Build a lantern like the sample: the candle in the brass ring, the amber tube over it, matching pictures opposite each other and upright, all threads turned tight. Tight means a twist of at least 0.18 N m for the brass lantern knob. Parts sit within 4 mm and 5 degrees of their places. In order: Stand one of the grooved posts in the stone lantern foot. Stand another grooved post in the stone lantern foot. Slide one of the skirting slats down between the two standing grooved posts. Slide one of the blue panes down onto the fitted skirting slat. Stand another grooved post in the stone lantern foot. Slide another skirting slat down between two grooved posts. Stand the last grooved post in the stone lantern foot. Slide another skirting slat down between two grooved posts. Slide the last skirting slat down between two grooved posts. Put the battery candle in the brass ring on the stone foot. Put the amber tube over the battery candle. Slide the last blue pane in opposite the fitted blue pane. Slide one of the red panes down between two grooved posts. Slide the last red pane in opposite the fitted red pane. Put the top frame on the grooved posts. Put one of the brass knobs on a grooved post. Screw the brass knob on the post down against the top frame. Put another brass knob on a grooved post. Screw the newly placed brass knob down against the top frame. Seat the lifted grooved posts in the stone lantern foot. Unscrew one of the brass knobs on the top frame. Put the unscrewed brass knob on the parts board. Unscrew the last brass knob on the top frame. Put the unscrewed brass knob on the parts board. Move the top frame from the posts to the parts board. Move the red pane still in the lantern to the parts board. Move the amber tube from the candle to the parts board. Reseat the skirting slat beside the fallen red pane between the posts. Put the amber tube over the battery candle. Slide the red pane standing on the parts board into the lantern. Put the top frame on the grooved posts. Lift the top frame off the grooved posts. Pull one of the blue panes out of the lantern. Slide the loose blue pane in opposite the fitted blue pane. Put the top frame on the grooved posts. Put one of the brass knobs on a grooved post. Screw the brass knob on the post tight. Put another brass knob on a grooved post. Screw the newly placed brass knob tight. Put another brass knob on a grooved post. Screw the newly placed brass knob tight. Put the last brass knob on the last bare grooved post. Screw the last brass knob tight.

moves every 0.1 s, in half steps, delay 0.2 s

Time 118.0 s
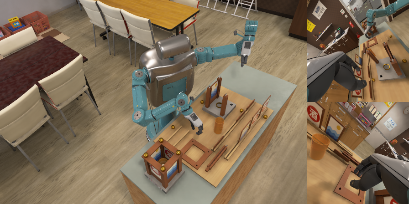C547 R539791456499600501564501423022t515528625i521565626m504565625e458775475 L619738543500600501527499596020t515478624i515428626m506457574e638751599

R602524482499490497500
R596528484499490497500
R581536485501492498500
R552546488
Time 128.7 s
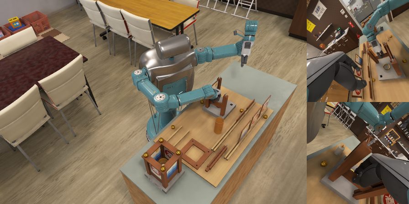C547 R576796516505600505571493570000t515539624i521553626m504554625e488753482 L619738543500600501527499596020t515478624i515428626m506457574e638751599

R500534500
R500520500
hold
hold
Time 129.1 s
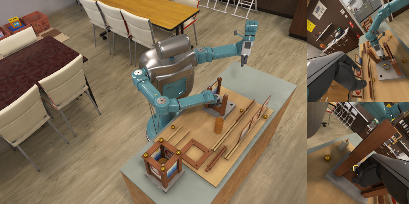C547 R576806516504600505571494570000t515539624i521553626m504554625e489759482 L619739543500600501527499596020t515478624i515428626m506457574e638751599

Rt500507498i500494498m500498499
Rt500501500i500499500m500499500
Rt500499500i500501500m500501500
Rt500499500i499502500m500502500
Rt500498500i500502500m500503500
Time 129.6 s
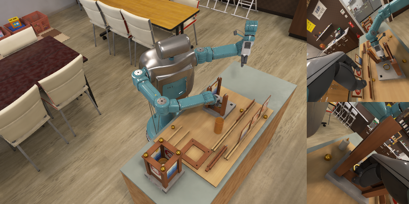C547 R576807516504600505571494570002t515537625i521554626m504555625e489759482 L619738543500600501527499596020t515478624i515428626m506457574e638751599

Rt500498500i500503500m500503500
Rt500492499i500510499m500508500
Rt501494500i500509499
hold
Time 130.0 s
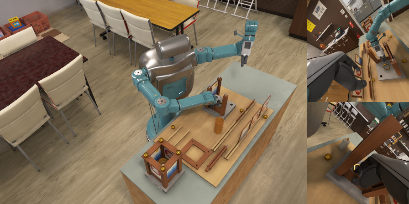C547 R576808516504600505571494570007t514535625i521556626m504558625e489759482 L619739543500600501527499596020t515478624i515428626m506457574e638751599

Ri500502500
hold
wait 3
R500482500
R500464500
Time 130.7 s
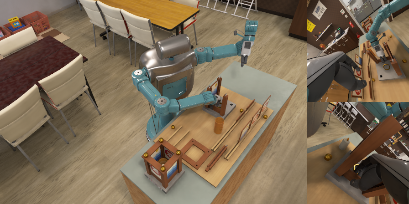C547 R576807516504600505571494570020t515529625i521564625m504564625e489759482 L619738543500600501527499596020t515478624i515428626m506457574e638751599

R500458500
R500462500e500474500
R500478500
hold
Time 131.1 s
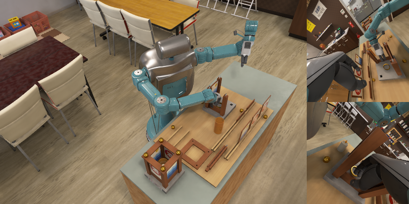C547 R576802516504600505571494570020t515529625i521564625m504564625e489757482 L619738543500600501527499596020t515478624i515428626m506457574e638751599

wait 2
Rt500496501i500506502m501497498
Rt499483502i498520503m501485486
Rt500469500i496533500m502480468
Rt500464498i495533497m501486460
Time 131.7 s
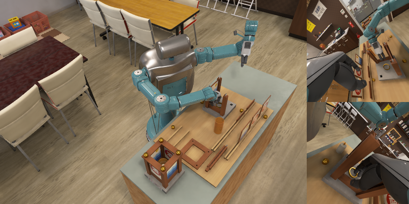C547 R576799516504600505571494570021t515529625i521565626m504564625e489754482 L619738543500600501527499596020t515478624i515428626m506457574e638751599

Rt501473496i496522495m501494465
Rm501500482
Ri499504499m501499492
hold
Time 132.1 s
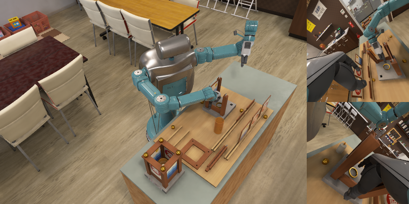C547 R576799516504600505571494570065t515493624i516602625m506544583e489754482 L619738543500600501527499596020t515478624i515428626m506457574e638751599

hold
Rm500500499
hold
hold
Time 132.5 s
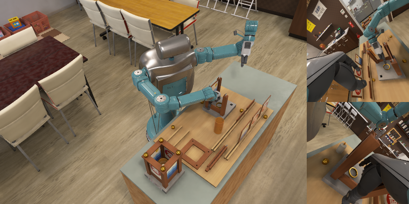C547 R576799516504600505571494570072t515488623i515606624m507544575e489754482 L619739543500600501527499596020t515478624i515428626m506457574e638751599

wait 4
R491470494501514498500t500511502i500495502 L506500528500488500500e498494544
R480444486499528497500t500517502i500490502 L510498558500476500500e494494575
R462442472498536499500t500517501i500489501 L511496577498470499500
R448460458500538500500t500513500i500488500 L512500578500468500500
R434478444501538498500t500512500i500489500 L516502575502466501500
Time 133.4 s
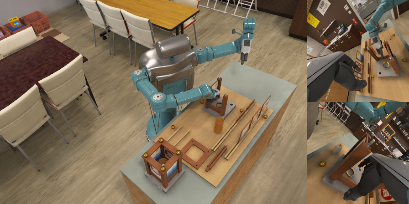C547 R573791514506600503580493560057t516500625i515598626m507544575e485749480 L621738551500600500516500599020t515478624i515428626m506457574e637750607

R425488438501538498500t499514500i499488500e400472480 L516498579500466500500
R430494432500538500500t500515500i500488500e408478488 L515498581500468500500
R445498427500538500500t500511500i500489500e422482495 L515500581500468500500e463502578
R466500422500538500500t500507500i500488500e444486500 L514500579500468500500e450496588
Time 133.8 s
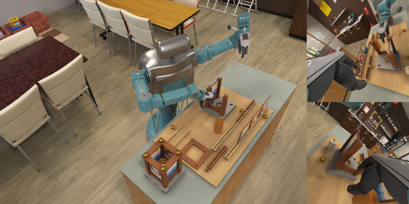C547 R559787502508600502593492535033t515516624i515584626m507544574e466741476 L624738568500600500492500600020t515478624i515428626m506457574e633751624

R482500420500538500500t500501500i500493500e467488502 L514498579500468500500e438490592
R501500416500538500500t500502500i500495500e490490503 L513500572503470499500e430482586
R517500414500538500500t500501500i500497500 L512500558503474499500e430482575
R532500414498538499500t500506499i500493499m500500498 L508500535500484500500e455488543
